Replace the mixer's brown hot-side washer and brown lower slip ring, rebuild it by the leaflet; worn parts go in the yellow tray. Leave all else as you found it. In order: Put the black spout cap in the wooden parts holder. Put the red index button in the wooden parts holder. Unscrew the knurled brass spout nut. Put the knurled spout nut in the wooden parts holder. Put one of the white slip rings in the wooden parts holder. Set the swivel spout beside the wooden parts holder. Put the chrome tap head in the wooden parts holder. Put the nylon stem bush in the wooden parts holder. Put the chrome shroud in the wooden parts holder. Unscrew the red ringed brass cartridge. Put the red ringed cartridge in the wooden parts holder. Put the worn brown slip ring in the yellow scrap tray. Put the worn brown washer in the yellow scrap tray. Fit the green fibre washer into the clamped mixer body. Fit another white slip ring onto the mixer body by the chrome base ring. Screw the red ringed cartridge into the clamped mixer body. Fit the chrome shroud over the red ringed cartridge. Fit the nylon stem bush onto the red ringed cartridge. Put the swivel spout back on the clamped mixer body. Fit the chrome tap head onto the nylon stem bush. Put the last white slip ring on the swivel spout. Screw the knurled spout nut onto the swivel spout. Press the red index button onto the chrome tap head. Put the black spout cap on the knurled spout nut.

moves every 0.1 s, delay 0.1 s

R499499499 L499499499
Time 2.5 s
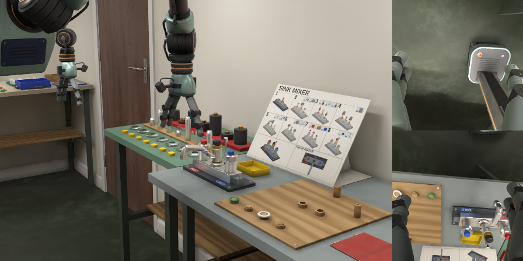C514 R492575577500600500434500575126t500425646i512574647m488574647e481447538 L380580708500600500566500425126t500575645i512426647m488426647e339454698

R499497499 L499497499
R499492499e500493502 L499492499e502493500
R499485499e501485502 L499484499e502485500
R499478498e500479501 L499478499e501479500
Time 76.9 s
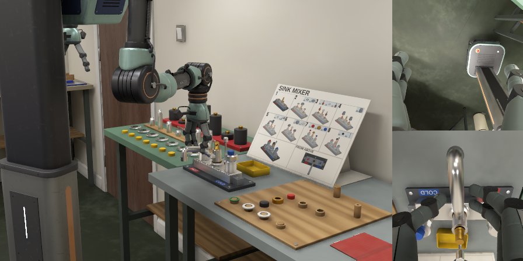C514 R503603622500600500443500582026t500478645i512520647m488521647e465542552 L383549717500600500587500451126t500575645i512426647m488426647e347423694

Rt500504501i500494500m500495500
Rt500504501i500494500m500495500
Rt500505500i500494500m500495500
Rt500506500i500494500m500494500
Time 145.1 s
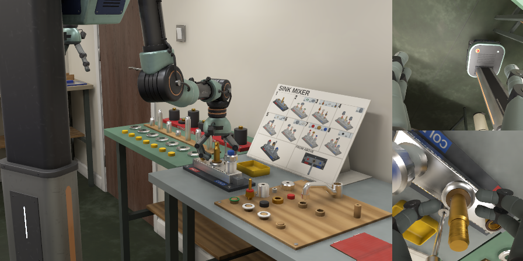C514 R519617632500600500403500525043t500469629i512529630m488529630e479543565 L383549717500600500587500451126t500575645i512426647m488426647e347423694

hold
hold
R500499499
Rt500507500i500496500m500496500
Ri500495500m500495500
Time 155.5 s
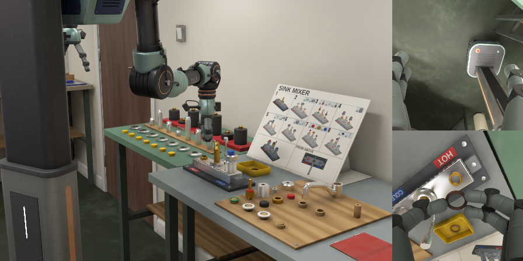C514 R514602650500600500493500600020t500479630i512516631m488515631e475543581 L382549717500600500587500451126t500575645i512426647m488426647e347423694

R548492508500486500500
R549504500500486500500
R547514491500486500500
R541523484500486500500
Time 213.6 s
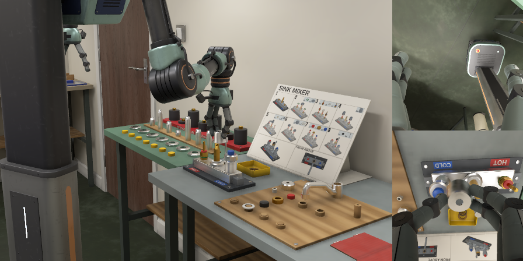C514 R518590628500600500445500583027t500478645i512523646m488523647e483542557 L383549717500600500587500451126t500575645i512426647m488426647e348423694

R478502545
R481505540
R484508532
R490510520
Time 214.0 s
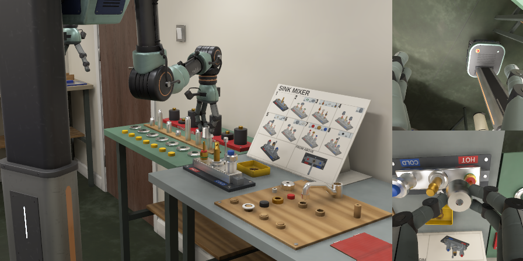C514 R509593645500600499445500583027t500478645i512523646m488523647e470543576 L383549717500600500587500451126t500575645i512426647m488426647e347423694

R495511510
R499507503
hold
hold
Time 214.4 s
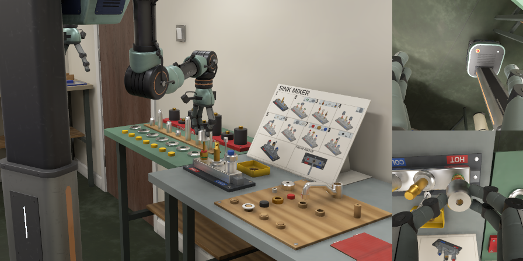C514 R508596648500600500445500583027t500478645i512523646m488523647e469543579 L383549717500600500587500451126t500575645i512426647m488426647e347423694

hold
R500499498
R501500497
R501503497
R501506498
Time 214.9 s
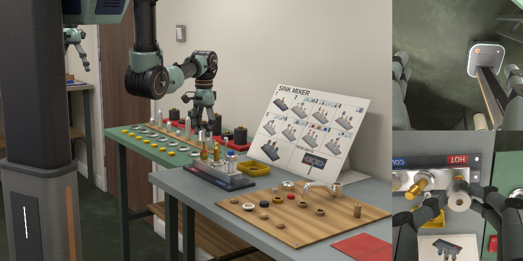C514 R508596648500600500445500583027t500478645i512523646m488523647e469543579 L383549717500600500587500451126t500575645i512426647m488426647e347423694

R501509499
R500512499
R500517499
R500520499
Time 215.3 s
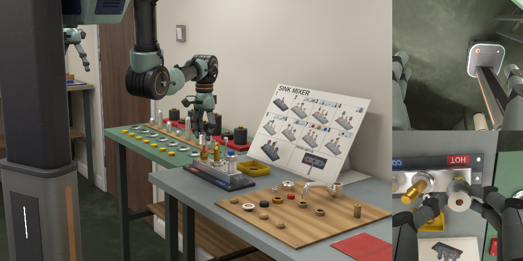C514 R508601648500600500445500583027t500478645i512523646m488523647e469543578 L383549717500600500587500451126t500575645i512426647m488426647e347423694

R501520499
R501520498
R500518498
R500514499
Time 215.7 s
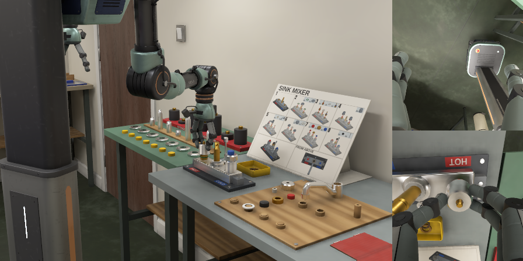C514 R508610648500600500445500583027t500478645i512523646m488523647e470543578 L383549717500600500587500451126t500575645i512426647m488426647e347423694

R499508499
R500502499
hold
hold
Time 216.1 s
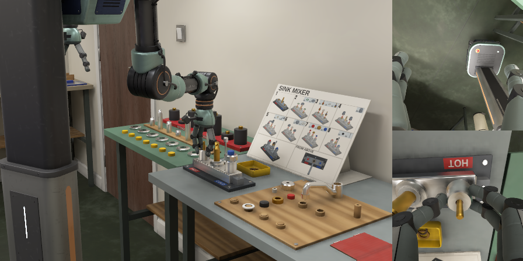C514 R508613648500600500445500583027t500478645i512522646m488523646e470543579 L383549717500600500587500451126t500575645i512426647m488426647e347423694

R500500499t500506499i500495499m500494499
Rt500499500i500499500m500499500
Rt500499500i500502500m500502500
R500498499t500498500i500503500m500503500
R500491499t500497500i500504500m500504500
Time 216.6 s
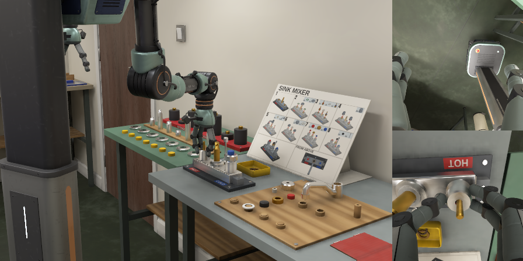C514 R508613648500600500445500583031t500476645i512524646m488524647e470543579 L383549717500600500587500451126t500575645i512426647m488426647e347423694

R500481498t500496500i500504500m500504500
R500470498t500496500
R501462497
R506462492
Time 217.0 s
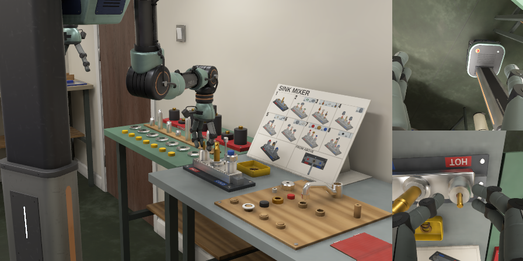C514 R508603648500600500445500583039t500472646i512528646m488528647e469543578 L383549717500600500587500451126t500575645i512426647m488426647e347423694

R514468484t500499500
R525475474500501500500
R533484465
R537494459500500500500
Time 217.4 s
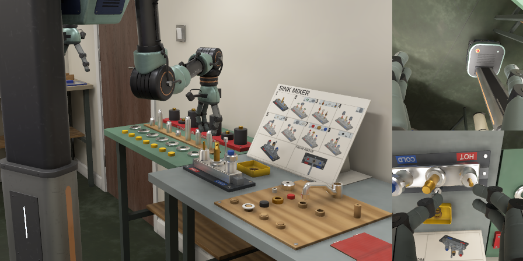C514 R516591640500600500445500584040t500471646i512528646m488529647e480543568 L382549717500600500587500451126t500575645i512426647m488426647e347423694

R537503458
R536509459
R536513460
R536516461
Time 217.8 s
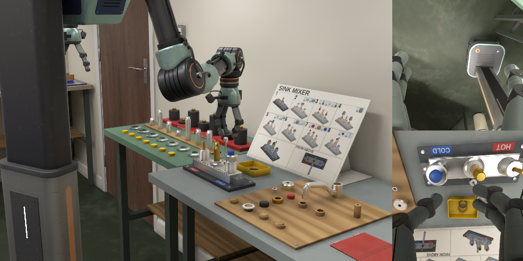C514 R532593623500600500445500584041t500471646i512528646m488529647e500536549 L383549717500600500587500451126t500575645i512426647m488426647e347423694

R535517462
R534519463
R533521463
R532525463
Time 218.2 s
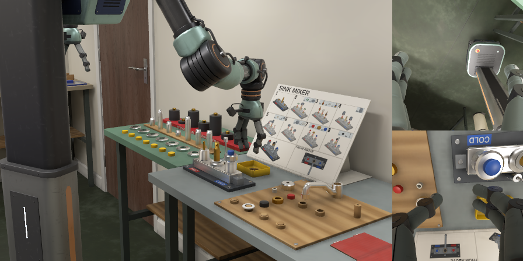C514 R547601607500600500445500584041t500471646i512528646m488529647e511526537 L383549717500600500587500451126t500575645i512426647m488426647e347423694

R530527466
R525530472
R517529481
R509525488
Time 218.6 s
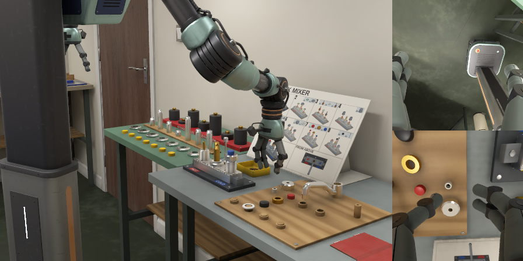C514 R559613594500600500445500584041t500471646i512528646m488529647e513524537 L383549717500600500587500451126t500575645i512426647m488426647e347423694

R503518494
R500509498
hold
hold
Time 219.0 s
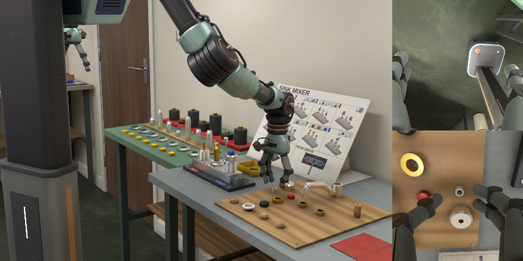C514 R561620592500600500445500584041t500471646i512528646m488529647e512526540 L383549717500600500587500451126t500575645i512426647m488426647e347423694

R500505500t500504500i500496500m500495500
R500511500t500505500i500490500
R500512500t500505500i500495500m500495500
R499509499t500505500i500495500m500495500
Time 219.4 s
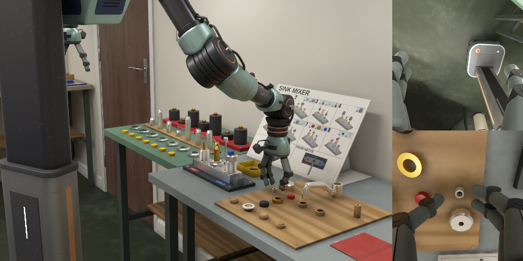C514 R561623592500600500445500584032t500474646i512523646m488525647e511528542 L383549717500600500587500451126t500575645i512426647m488426647e347423694

R499505500t500505500i500497500m500495500
Rt500503499m500498499
Rt500507498i500494499m500495499
Rt500502500i500499500m500498500
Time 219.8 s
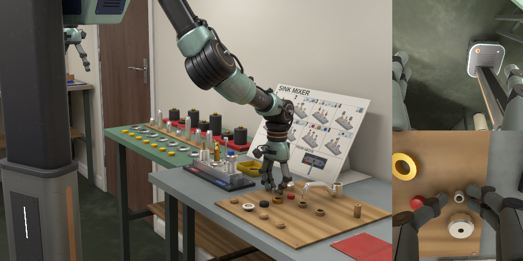C514 R561626593500600500445500584023t500479645i512519646m488520646e511529543 L383549717500600500587500451126t500575645i512426647m488426647e347423694

Rt500501501i500498501m500498501
Rt500502501i500496500m500496500
Rt500504500i500495500m500495500
Rt500505500i500495500m500495500
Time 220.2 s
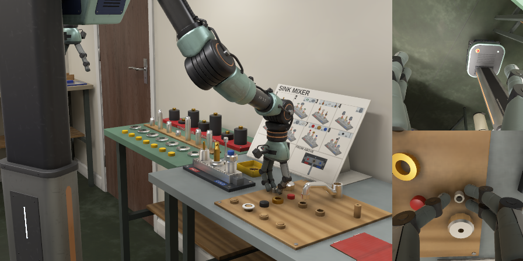C514 R561626593500600500445500584016t500483645i512515647m488517647e511529543 L383549717500600500587500451126t500575645i512426647m488426647e347423694

Rt500505500i500495500m500495500
Rt500504500i500495500m500495500
Rt500505500i500495500m500495500
Rt500499500i500495500m500495500
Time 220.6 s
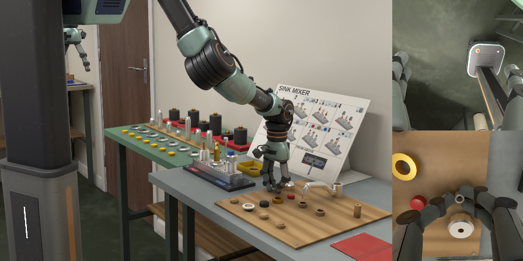C514 R561625593500600500445500584006t500488646i512510647m488511647e511529543 L383549717500600500587500451126t500575645i512426647m488426647e347423694

Rt500502499i500498499m500498499
Rt500505498i500497498m500498498
R499498499i500499499
R498493500t500506498i500497499m500497499
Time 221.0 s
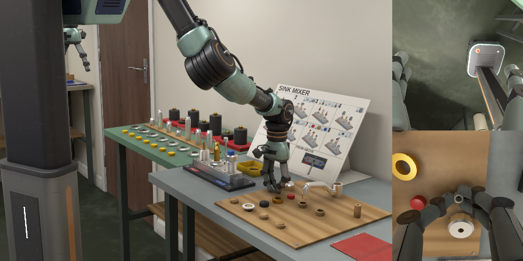C514 R561625593500600500445500584004t500488645i512509647m488510646e511529543 L383549717500600500587500451126t500575645i512426647m488426647e347423694

R496486503
R489477510i500496498
R483470518
R477467524
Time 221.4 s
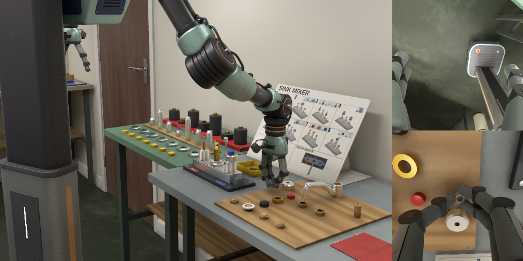C514 R558618596500600500445500584003t500489645i512509647m488510647e511527539 L383549717500600500587500451126t500575645i512426647m488426647e347423694

R473466527
R471466528
R471466530
R471469531
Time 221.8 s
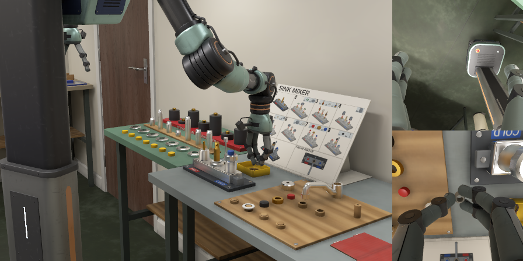C514 R546604607501600500445500584003t500489645i512509646m488510647e508529540 L383549717500600500587500451126t500575645i512426647m488426647e348423694

R469472533
R467477534
R466482535
R465489537
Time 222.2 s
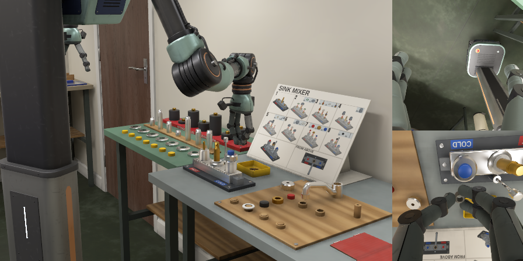C514 R533593621501600500445500584003t500489645i512509646m488510647e497537551 L383549717500600500587500451126t500575645i512426647m488426647e348423694

R463494538
R463501538
R465506536
R470510531
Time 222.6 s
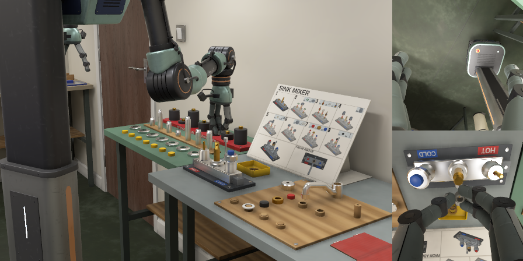C514 R518592638500600500445500584003t500489645i512509646m488510647e478544570 L383549717500600500587500451126t500575645i512426647m488426647e347423694

R476514525
R484516515
R493513506
R498507501
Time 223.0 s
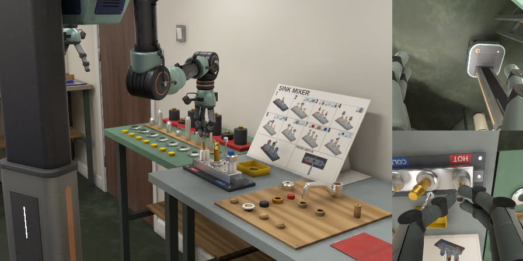C514 R508598647500600500445500584003t500489645i512509646m488510647e469543578 L382549717500600500587500451126t500575645i512426647m488426647e347423694

R500502499
hold
hold
R501500499
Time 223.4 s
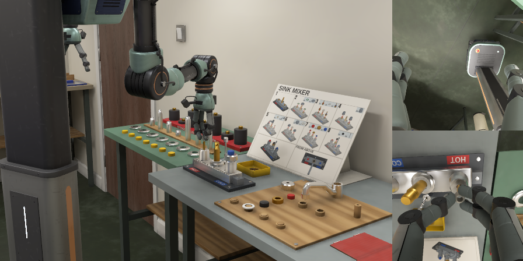C514 R508599648500600500445500584003t500489645i512509646m488510647e469543578 L383549717500600500587500451126t500575645i512426647m488426647e347423694

R501501499
R501504499
R501507498
R501510498
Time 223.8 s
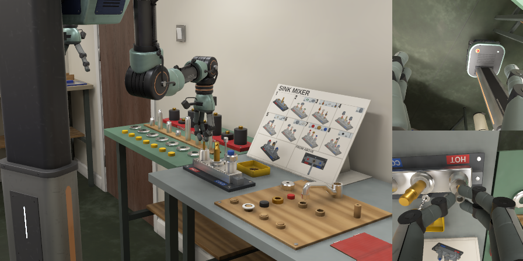C514 R509601648500600500445500584003t500489645i512509646m488510647e469543578 L383549717500600500587500451126t500575645i512426647m488426647e347423694

R500513498
R500514499
R500513499t500504499i500497500
R500507499
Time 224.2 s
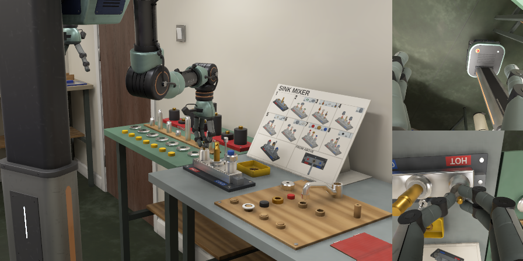C514 R508607648500600500445500584003t500489645i512509647m488510647e470543578 L383549717500600500587500451126t500575645i512426647m488426647e347423694

Ri500497499
hold
R500500498
hold
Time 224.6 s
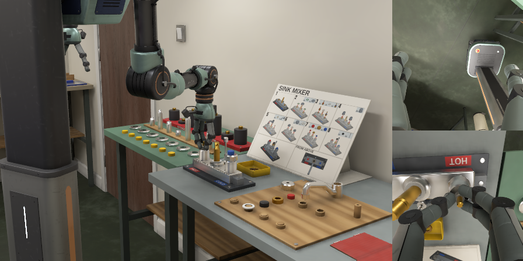C514 R508608648500600500445500584003t500489646i512509647m488510647e470543578 L383549717500600500587500451126t500575645i512426647m488426647e347423694

hold
hold
R501500499
hold
Rt500504498i500496499
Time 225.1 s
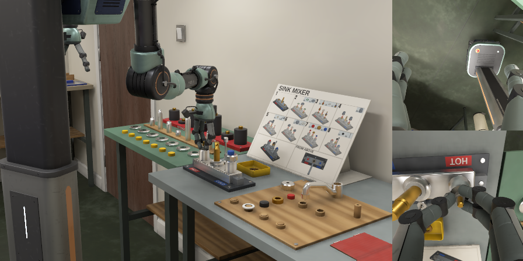C514 R509608648500600500445500584003t500489645i512509647m488510647e470543578 L383549717500600500587500451126t500575645i512426647m488426647e347423694

Ri500497499
hold
Rt500502499i500499499m500498499
R500501499t500500501i500501500m500499500
Rt500499500i500502500m500502500
Rt500497500i500503500m500503500
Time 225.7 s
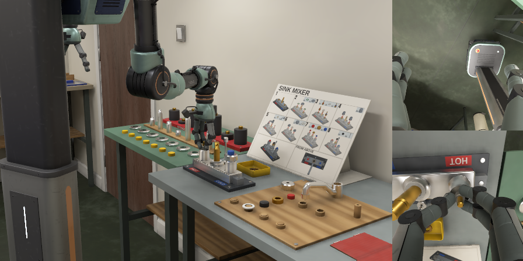C514 R509608648500600500445500584005t500489646i512510647m488511647e470543578 L383549717500600500587500451126t500575645i512426647m488426647e347423694

Rt500495500i500504500m500504500
Rt500491500i500509500m500509500
Rt500487500i500516500m500516500
Rt500491500i500517500m500517500
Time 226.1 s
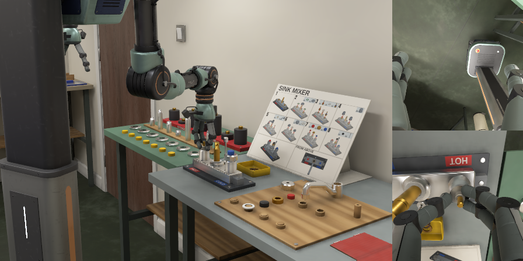C514 R509608648500600500445500584020t500480646i512517646m488518646e470543578 L383549717500600500587500451126t500575645i512426647m488426647e347423694

R500496498i500514500m500514500
R500488498i500505500m500503500
R501478498i500498500m500497500
R502471497i500495501m500495501
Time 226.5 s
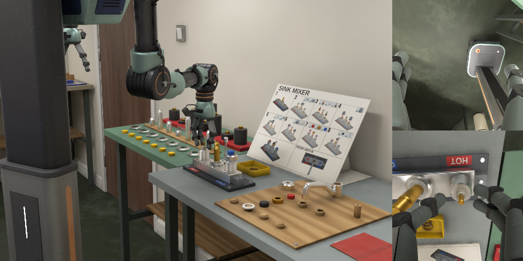C514 R509604647500600500445500584036t500475646i512528646m488528646e470543578 L383549717500600500587500451126t500575645i512426647m488426647e347423694

R509471491
R519476481m500498500
R529481472i500499500
R536488466
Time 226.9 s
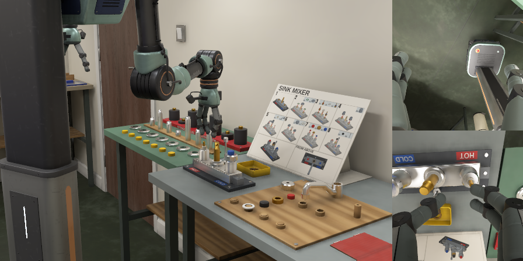C514 R516593641501600500445500584032t500475646i512524647m488524647e477544571 L382549717500600500587500451126t500575645i512426647m488426647e347423694

R540494462
R540497462
R539499462
R538500463
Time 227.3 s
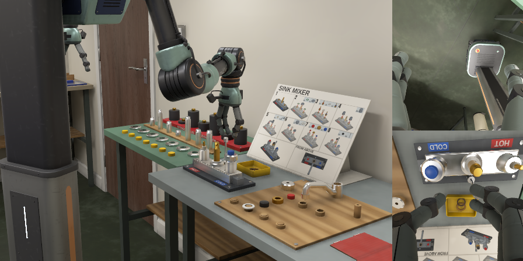C514 R533592625500600500445500584032t500475646i512524647m488524647e498538554 L383549717500600500587500451126t500575645i512426647m488426647e347423694

R538502463
R538503463
R538503463
R538504463
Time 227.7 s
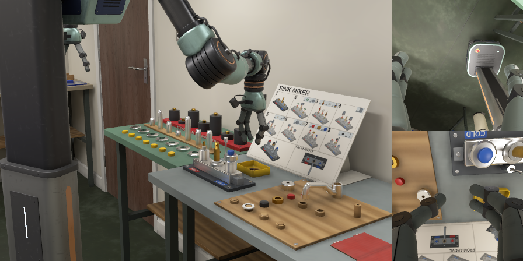C514 R549593610500600500445500584032t500475646i512524647m488524647e514524539 L383549717500600500587500451126t500575645i512426647m488426647e347423694

R539504462
R538504463
R537505464
R537506464
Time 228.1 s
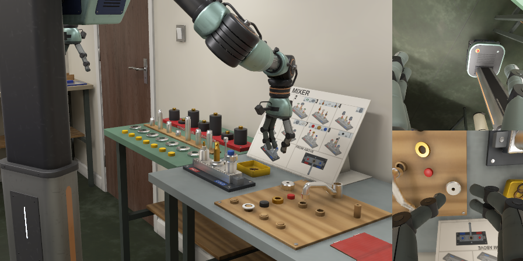C514 R566596595500600500445500584032t500475646i512524647m488524647e524511532 L383549717500600500587500451126t500575645i512426647m488426647e347423694

R537507463
R537509463
R535511466
R530512471
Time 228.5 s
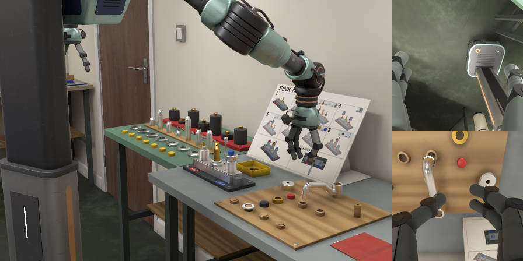C514 R582600580500600500445500584032t500475646i512524647m488524647e528507532 L383549717500600500587500451126t500575645i512426647m488426647e347423694

R522513478
R512512487
R504509494
hold
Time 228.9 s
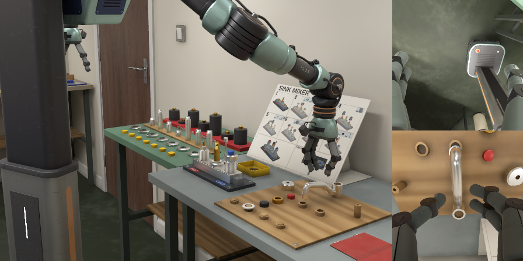C514 R589605574500600500445500584032t500475646i512524647m488524647e528511537 L383549717500600500587500451126t500575645i512426647m488426647e347423694

hold
hold
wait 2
R499498500
hold
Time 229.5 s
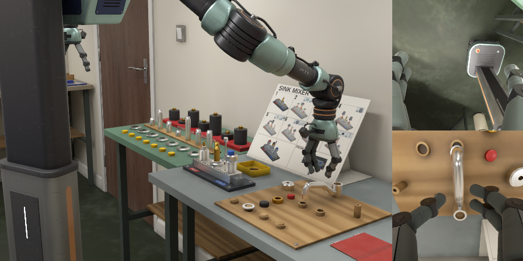C514 R589605573500600500445500584032t500475646i512524647m488524647e528511537 L383549717500600500587500451126t500575645i512426647m488426647e347423694

hold
hold
R498505499
R498512499500499500500
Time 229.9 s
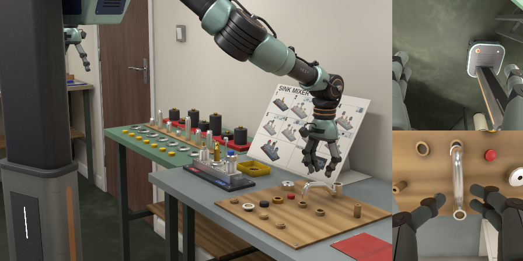C514 R589606573500600500445500584032t500475646i512524647m488524647e527511537 L383549717500600500587500451126t500575645i512426647m488426647e347423694

R499517499
R500518500
R499516500
R499511499500499500500
